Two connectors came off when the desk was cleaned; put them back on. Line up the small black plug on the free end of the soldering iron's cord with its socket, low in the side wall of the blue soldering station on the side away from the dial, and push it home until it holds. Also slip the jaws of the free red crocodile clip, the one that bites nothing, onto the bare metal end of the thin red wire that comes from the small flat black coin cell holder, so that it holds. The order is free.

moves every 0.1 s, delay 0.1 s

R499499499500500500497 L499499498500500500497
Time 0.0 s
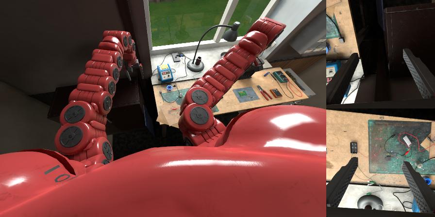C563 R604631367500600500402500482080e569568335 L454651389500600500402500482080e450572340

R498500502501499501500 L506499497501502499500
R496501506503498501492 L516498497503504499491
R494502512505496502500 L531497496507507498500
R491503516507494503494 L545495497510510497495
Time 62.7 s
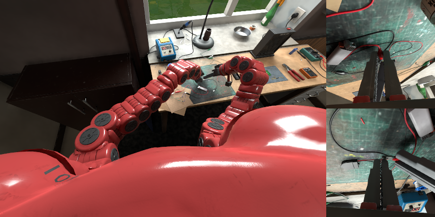C563 R574646386466584542408480465001e594609313 L567647382551577539463479590009e497593320

R500498499
R501498499 L498499499
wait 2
L497499499
hold
R502498499 L496499499
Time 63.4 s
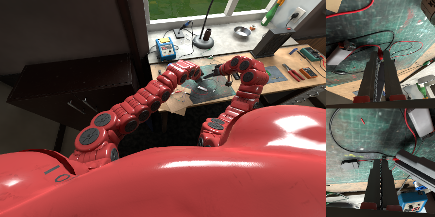C563 R574646386465584542409480465001e594609313 L567647382551577539463479590009e497593320

hold
hold
R503498500 L496499499
R504498500
L495499499
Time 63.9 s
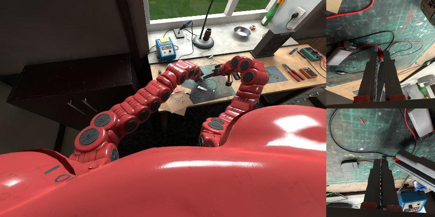C563 R574646386465584541409479465001e594609313 L567647382552576539463479590009e496594320

R505498499
hold
hold
hold
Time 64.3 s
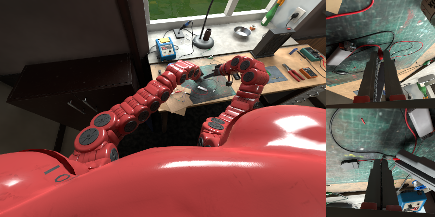C563 R574646386464584541409479464000e594608313 L567647382552576539463479591009e496594320

R503498500 L496499499
R502498500 L497499499
R501498499 L498499499
R500498499 L499498499
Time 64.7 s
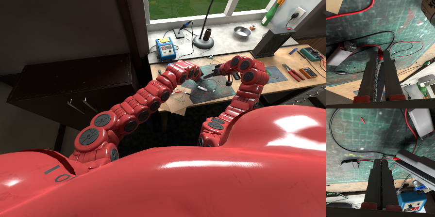C563 R574646386465584541409479465000e594608313 L567647382552576539463479591009e496594320

hold
R500499499500500499512
R500499499
hold
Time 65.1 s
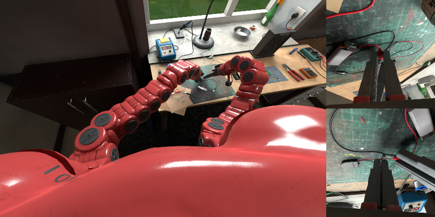C563 R575646386466584541408480465006e594608313 L567647382551577539463479591009e497593320

hold
hold
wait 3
R498498499
hold
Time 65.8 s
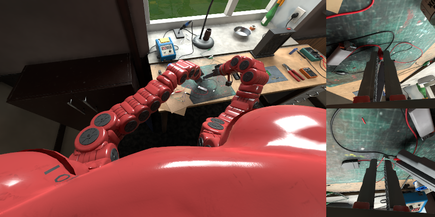C563 R574646386466584541408480465012e594608313 L567647382551577539463479590009e497593320

hold
hold
R499499500
R499500501
R499500501
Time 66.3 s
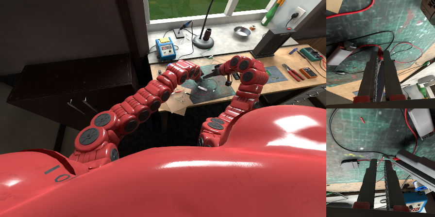C563 R574646386466584541408480465012e594608313 L567647382551577539463479590009e497593320

hold
hold
R500499499500500500488
hold
hold
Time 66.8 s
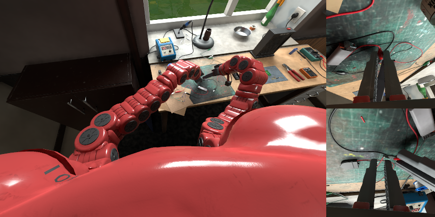C563 R574646387466584541408480465012e593609314 L567647382551577539463479590009e497593320

R499498499
L499499499
hold
hold
hold
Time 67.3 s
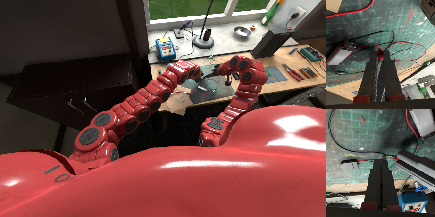C563 R574646387466584541408480465001e593609314 L567647382551577539463479590009e497593320

R499498499 L500499499
R498498499
L501498499
R497498499
L502498498
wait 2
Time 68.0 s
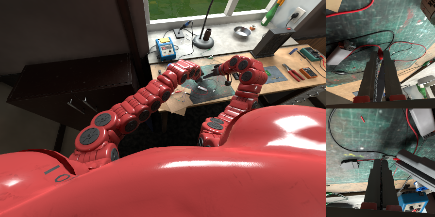C563 R574646387466585541408480465001e593609314 L567647382551577539462479590009e497593320

R496498499
R495499500 L503499498
hold
R495498500 L504498497
hold
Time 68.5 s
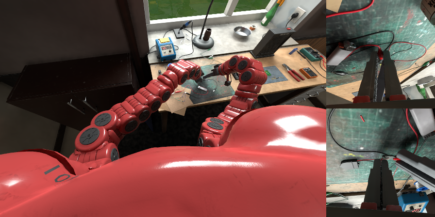C563 R574646387467585542408481465001e593609314 L567647382550577539462479590009e497593320

hold
R495499499 L504499497
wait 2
R496498499 L503498497
R497498499 L502498497
R498498499 L501499498
R499498499500500501512 L500499498
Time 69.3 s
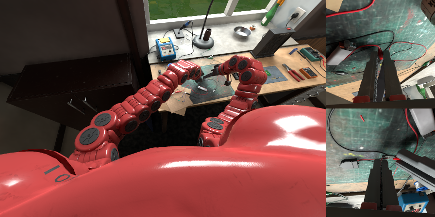C563 R574646387467585541408481465001e593609314 L567647382550577539462479590009e497593320

hold
hold
hold
R500499498501501500500
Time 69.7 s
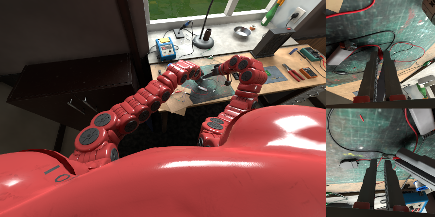C563 R574646387466584541408480465013e593609314 L568647382551577539463479590009e497593320

R501498498502506503500 L499498499500498500500
R501498498502511506500 L499498498501496500500
R500498497502515508500 L499498498501495500500e505506495
R499499496502515507500 L499498498500495500500
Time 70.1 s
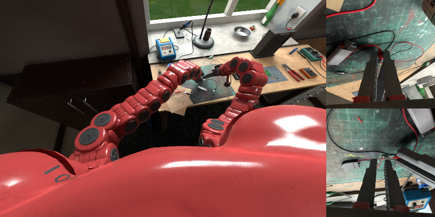C563 R574646387466582545407477471013e594610311 L567647381550577540461479590009e497593319

R499498497502510505500
R499498499
Le502504499
hold
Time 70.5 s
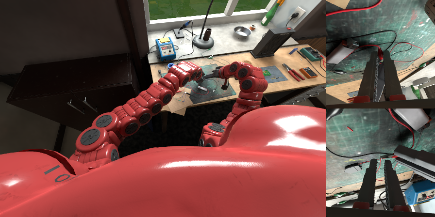C563 R574646386467579552406471484013e595612306 L567647381548577542457479588009e499595317

hold
hold
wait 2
L500500497
hold
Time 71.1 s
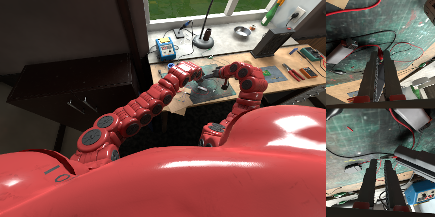C563 R574646386467579552406471484013e595612306 L567647381548577542457479588009e499596317

hold
hold
R500499498
R501499497500500500487
hold
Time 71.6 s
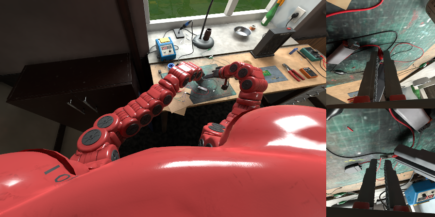C563 R574646386467579551406471484013e596612306 L567647381548577542457479588009e499596317

hold
hold
hold
hold
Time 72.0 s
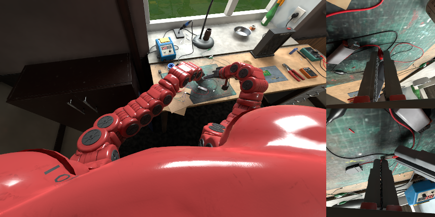C563 R575646386467579551406471484001e596612306 L568647381548577542457479588009e499596317

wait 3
R500498500 L498499499e502506498
R501497500 Le504510496
L497500498
hold
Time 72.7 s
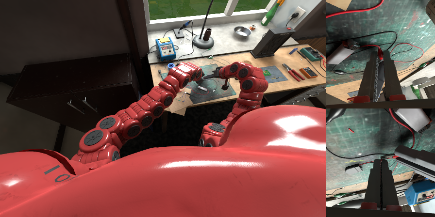C563 R574646386467579551406471484001e596612306 L567647381549576542456479588009e500598315

R502497499
hold
hold
R502497500 L497500499
hold
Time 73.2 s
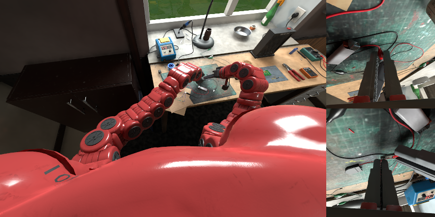C563 R575646386466579551406471484001e596612306 L567647381549576542457479588009e500599315

R501496500 L498500499
R500496499 L499500499
L500500499
R499497499
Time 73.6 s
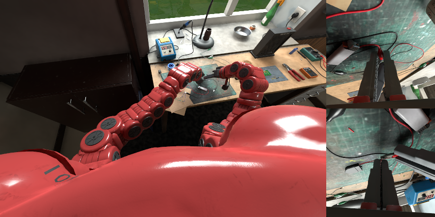C563 R575646386467579551406471484001e596612306 L567647381549576542457479588009e500598315

hold
hold
R499497500 L500500498500500500500
L500500497
R500497501 L499500496
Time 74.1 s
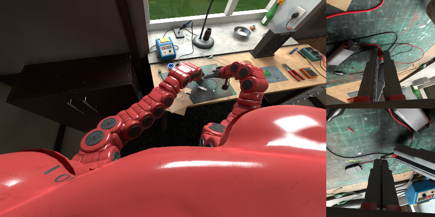C563 R574645386467579551406471484001e596612306 L567647381549576542456479588009e500598315

R500497502
L500500495e504505497
R501497503 L499500494e505507496
L500500494
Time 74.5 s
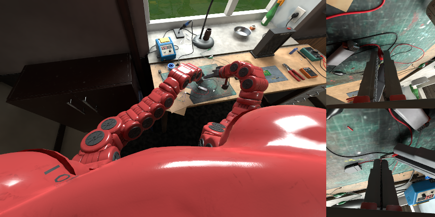C563 R574645386467579551406471484001e596612307 L567647381549576543456479587009e500600314

hold
hold
R501497500 L499499497
R501497499 L499498498
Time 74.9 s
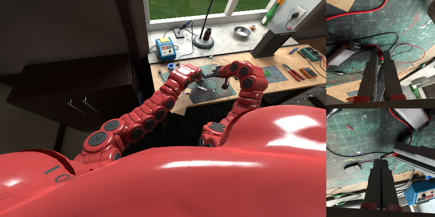C563 R574646387466580550406471484001e595612307 L567648381549576543455479587009e502601313

R501497498 L499497499
L499497499500500501510
R500498498 L500497499500500500500
hold
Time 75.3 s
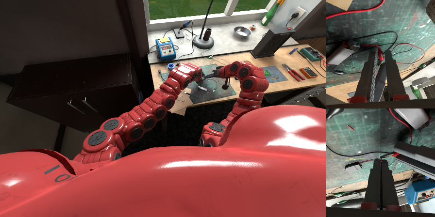C563 R575645386467579551406471484001e596612306 L567647381548577543456479587019e501600314

hold
hold
L499499499
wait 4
L499498499
hold
L499497500
hold
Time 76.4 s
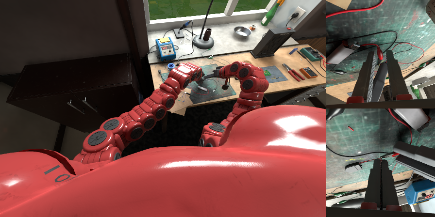C563 R574645386467579551406471484001e596612306 L567647381549576542456479587019e501600314

hold
L500499498
hold
R499497499 L500498499500501500500
